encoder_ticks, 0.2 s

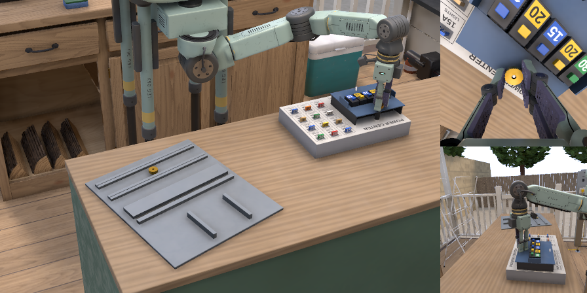R joints -84 106 78 71 79 107 150, 627 433 973, 0 0 -100, -64 77 0, 23. Torso joints 587. Base. Camera 2031 -745 2005, -75 34 -56, 41 91 2
1091,3250,2930,2854,2946,3261,3755,23,587,0,0,2048

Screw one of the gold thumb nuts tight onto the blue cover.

1093,3243,2922,2854,2954,3267,3927,0,587,0,0,2048
